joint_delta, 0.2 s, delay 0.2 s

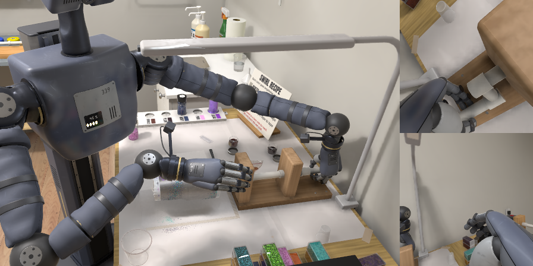R joints 49 17 -74 118 -12 -55 105, 477 158 243, 30 79 -53, 86 1 51, 72, tips 15 4 124, 22 90 125, 4 90 125, -13 90 122, -27 90 109. L joints 55 46 -37 47 51 -91 -44, 540 550 59, -50 39 -77, -67 39 63, 20, tips 15 -30 124, 24 -63 126, 6 -66 125, -10 -40 66, -22 -39 60. Torso joints 662. Base. Camera 853 -397 811, -56 61 -56, 73 69 3

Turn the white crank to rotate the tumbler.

R500500500500500500500501t500500500i500500500m500500500r500500500l500502499 L500500500501500500500483t501491497i499506498m500504499r500500497l501500497 B500500500
